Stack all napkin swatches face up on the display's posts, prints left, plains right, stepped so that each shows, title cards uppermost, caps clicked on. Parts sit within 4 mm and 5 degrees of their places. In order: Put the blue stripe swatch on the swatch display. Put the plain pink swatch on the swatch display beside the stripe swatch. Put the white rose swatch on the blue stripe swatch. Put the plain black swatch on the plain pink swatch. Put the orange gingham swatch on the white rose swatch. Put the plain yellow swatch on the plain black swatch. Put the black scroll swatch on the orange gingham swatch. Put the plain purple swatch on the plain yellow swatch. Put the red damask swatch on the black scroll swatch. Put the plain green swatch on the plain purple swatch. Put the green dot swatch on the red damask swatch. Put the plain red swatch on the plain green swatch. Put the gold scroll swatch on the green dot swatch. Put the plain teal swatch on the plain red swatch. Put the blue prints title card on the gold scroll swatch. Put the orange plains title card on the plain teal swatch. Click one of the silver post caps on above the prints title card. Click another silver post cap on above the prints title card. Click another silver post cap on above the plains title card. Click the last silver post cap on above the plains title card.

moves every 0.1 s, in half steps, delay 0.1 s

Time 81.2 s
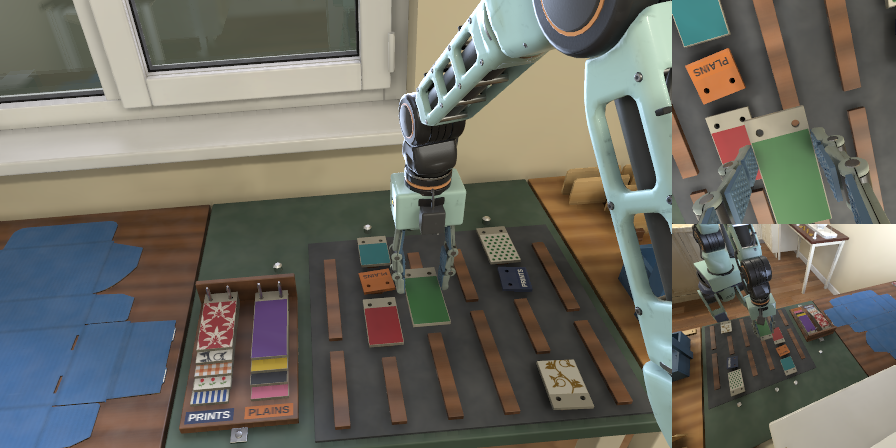C539 R524655403501600500600499506055e544528339

R394498504
R392498504
R392498502
R394500502501498502500
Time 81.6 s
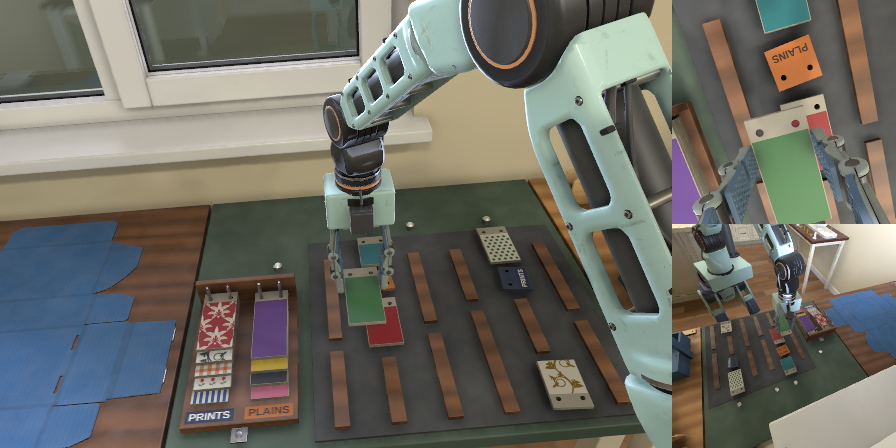C539 R500655404501600500600499506055e533534340

R392500502
R396500503
R403500503
R425506502
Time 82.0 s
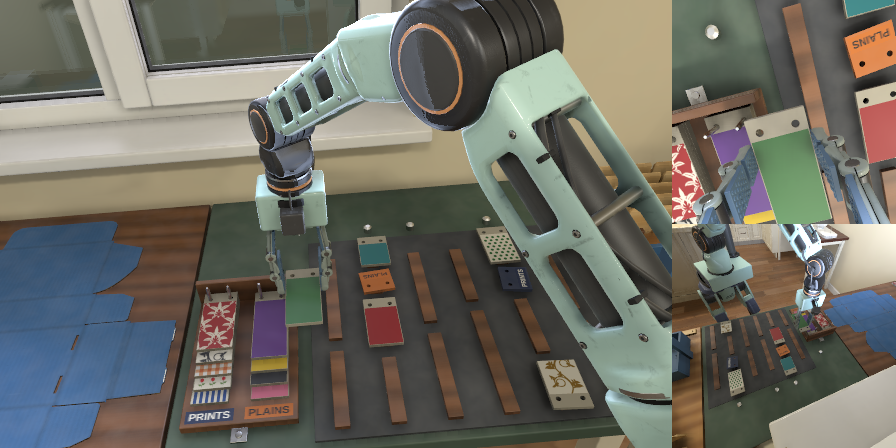C539 R477655404501600500600499507055e521542342

R453512502
R477508501
hold
hold
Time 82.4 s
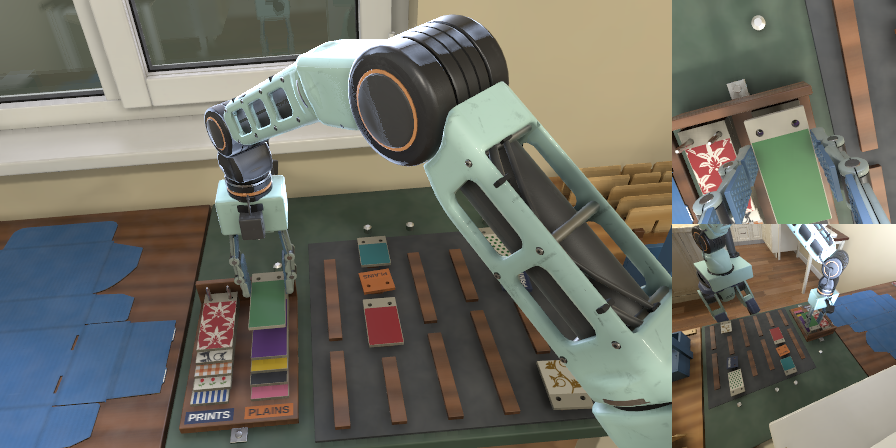C539 R465656405500600500600500507055e515549343

R503500501
hold
hold
R500502500
